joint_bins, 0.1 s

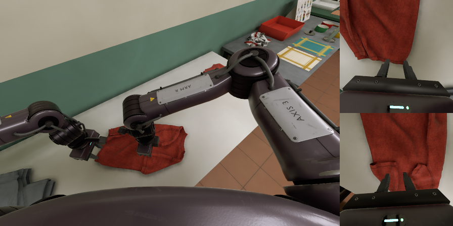R joints 94 -5 -108 99 -71 1 111, 328 90 74, 0 0 -100, 99 -12 0, 37. L joints 93 84 -114 128 -72 -14 35, 320 330 61, 3 0 -100, -99 12 -3, 39. Torso joints 735. Base. Head 0 54. Camera 126 4 636, 58 0 -81, 0 -100 0

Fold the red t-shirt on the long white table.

128 128 128 128 128 128 128 85 136 119 120 121 130 132 130 68 128 128 128 128 128 128
